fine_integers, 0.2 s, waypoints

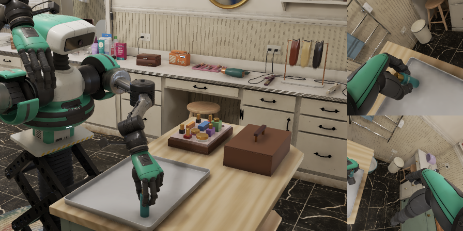R 464 -355 429, 0 0 -100, 98 -21 0, 96, tips 15 -12 123, 21 106 124, 4 106 125, -13 107 122, -28 104 102. L 634 -160 59, 1 0 -100, -94 34 -1, 19, tips 16 -30 123, 24 -63 125, 6 -65 125, -9 -40 62, -21 -39 56. Base. Camera 1370 -953 691, -59 74 -32, 78 63 1
46437,-35471,42903,24423,19748,4,9600,1496,-1204,12306,2111,10564,12424,395,10633,12532,-1254,10668,12163,-2814,10436,10223,63397,-15980,5882,-18063,25620,-78,1918,1580,-2967,12348,2379,-6298,12473,581,-6473,12492,-942,-4016,6220,-2118,-3936,5605,0,0,0

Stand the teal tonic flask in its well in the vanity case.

46432,-35452,42910,24423,19747,2,9600,1492,-1200,12307,2113,10562,12425,393,10631,12533,-1256,10666,12164,-2815,10434,10224,63325,-15894,6549,-18062,25620,-76,453,1680,-4767,11748,2179,-5397,12173,581,-5373,12092,-944,-4019,5984,-2028,-4039,5441,-2,-3,1
